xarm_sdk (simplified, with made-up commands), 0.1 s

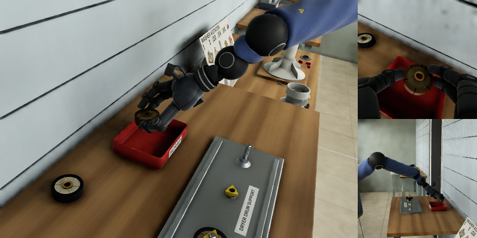R 952 113 83, 62 37 -70, 61 -78 12, 54, tips 0 -39 168, 15 32 168, -15 43 171. Camera 501 644 536, 46 -70 -54, -79 -61 13
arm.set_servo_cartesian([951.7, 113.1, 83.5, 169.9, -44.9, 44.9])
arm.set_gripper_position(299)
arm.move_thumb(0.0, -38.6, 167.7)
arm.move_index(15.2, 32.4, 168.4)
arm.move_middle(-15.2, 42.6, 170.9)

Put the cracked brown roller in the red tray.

arm.set_servo_cartesian([957.1, 116.1, 82.1, 169.9, -45.1, 45.6])
arm.set_gripper_position(217)
arm.move_thumb(0.0, -31.9, 166.0)
arm.move_index(15.2, 32.5, 168.3)
arm.move_middle(-15.2, 31.7, 168.4)
